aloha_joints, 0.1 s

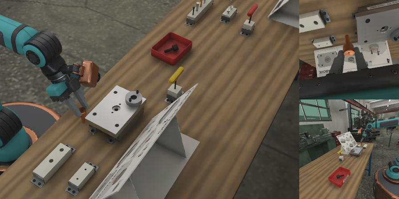R joints -27 -23 118 -2 56 2, 480 207 158, 44 20 -88, -42 91 -1, 27. Camera 1228 -81 1041, -55 41 -73, 58 82 2
[-0.471, -0.402, 2.055, -0.028, 0.986, 0.040, 0.24]

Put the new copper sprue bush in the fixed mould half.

[-0.608, -0.354, 2.028, -0.013, 0.955, 0.027, 0.15]
